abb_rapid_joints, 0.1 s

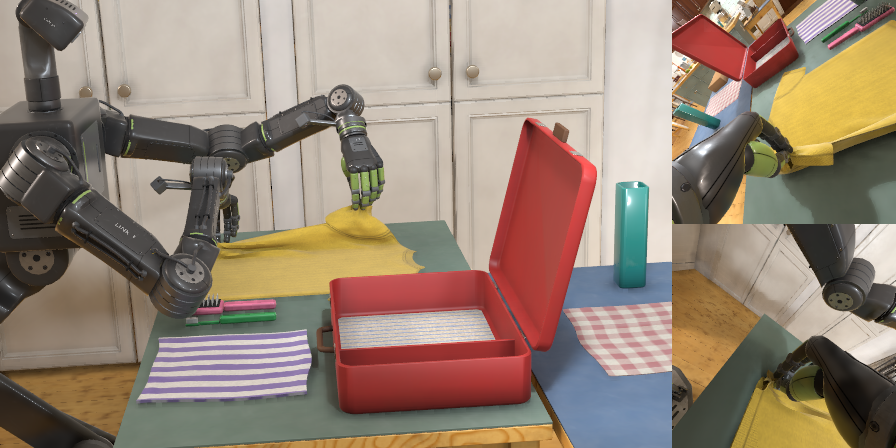R joints 50 15 -61 119 63 -72 -5, 309 110 44, 0 18 -98, 0 98 18, 0, tips 16 39 125, 22 51 126, 7 50 127, -13 47 121, -28 49 110. L joints 71 18 -36 54 75 -92 -54, 613 137 100, 1 0 -100, -21 98 0, 0, tips 13 -49 121, 21 -54 126, 5 -58 127, -12 -48 122, -28 -50 110. Torso joints 279. Base. Camera 514 -2010 672, 2 96 -28, 100 -4 -5
T_ROB_R: MoveAbsJ [49.5,15.3,-61.1,118.7,63.3,-72.3,-4.7], vmax, fine, tool0;
T_ROB_R: g_MoveTo 0.0;
T_ROB_R: Set_thumb [15.6,39.3,125.1];
T_ROB_R: Set_index [22.5,50.9,125.6];
T_ROB_R: Set_middle [7.2,49.8,126.8];
T_ROB_R: Set_ring [-12.6,46.8,121.4];
T_ROB_R: Set_little [-28.0,49.3,109.5];
T_ROB_L: MoveAbsJ [71.3,18.1,-35.5,53.6,75.2,-92.2,-54.0], vmax, fine, tool0;
T_ROB_L: g_MoveTo 0.0;
T_ROB_L: Set_thumb [12.9,-48.9,120.7];
T_ROB_L: Set_index [20.6,-54.4,125.6];
T_ROB_L: Set_middle [5.0,-57.6,126.7];
T_ROB_L: Set_ring [-12.4,-47.7,121.8];
T_ROB_L: Set_little [-28.1,-50.3,109.6];
Set_torso [279.1];
Set_base [0.0,0.0,0.0];

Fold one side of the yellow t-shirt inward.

T_ROB_R: MoveAbsJ [48.6,16.5,-60.4,119.5,63.7,-70.9,-5.7], vmax, fine, tool0;
T_ROB_R: Set_thumb [20.4,78.9,103.5];
T_ROB_R: Set_index [18.9,31.8,115.7];
T_ROB_R: Set_middle [4.8,36.9,119.5];
T_ROB_R: Set_ring [-12.5,46.6,122.1];
T_ROB_R: Set_little [-27.9,50.1,109.5];
T_ROB_L: MoveAbsJ [72.5,16.3,-35.9,51.6,75.4,-92.9,-55.2], vmax, fine, tool0;
T_ROB_L: Set_thumb [19.4,-73.4,106.2];
T_ROB_L: Set_index [19.5,-33.7,115.7];
T_ROB_L: Set_middle [5.0,-44.3,119.8];
T_ROB_L: Set_ring [-12.4,-47.6,121.8];
T_ROB_L: Set_little [-28.0,-50.3,109.6];
Set_base [-0.1,0.1,0.0];
